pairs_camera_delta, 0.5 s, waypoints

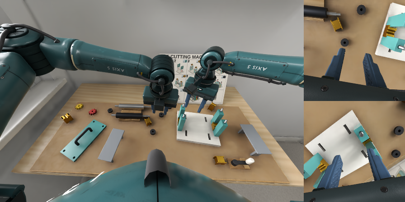R 178 25 488, -5 75 66, -86 -37 36, 46. L 32 39 461, 3 56 83, 99 12 -12, 34. Base. Camera 539, 0 -71 -71

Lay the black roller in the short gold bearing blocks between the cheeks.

R: position x=-161 y=-4 z=+42 rotation rx=-0.5 ry=+21.1 rz=+24.3 | L: position x=-121 y=+71 z=-10 rotation rx=+0.0 ry=-0.4 rz=+0.3 | base forward=+0 left=+0 turn_left=+0.0
